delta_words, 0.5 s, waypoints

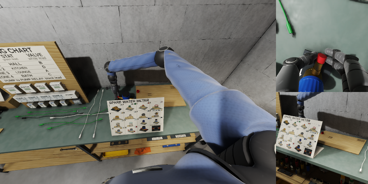R -221 788 679, 0 100 0, -15 0 99, 22, tips 0 -25 176, 15 18 176, -15 22 178. Base. Head -16 46. Camera 825, 0 72 69, 100 0 0

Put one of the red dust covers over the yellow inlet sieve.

R right 19 near 3 close 15t500506497i500501500m500491497 B500500500 E501500
